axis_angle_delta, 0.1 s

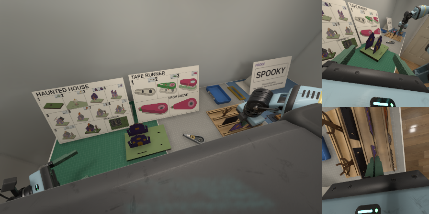R 295 -539 95, 3 -27 -96, -100 0 -3, 2. L 286 238 161, 45 -88 -14, -89 -46 -1, 109. Base. Camera 96 -22 624, 62 -18 -76, -28 -96 0

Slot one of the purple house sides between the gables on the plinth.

right position: 0.6 1.2 4.2; rotation: 0.20 -0.38 0.90 2.6; gripper: 0.0
left position: 0.0 0.0 0.0
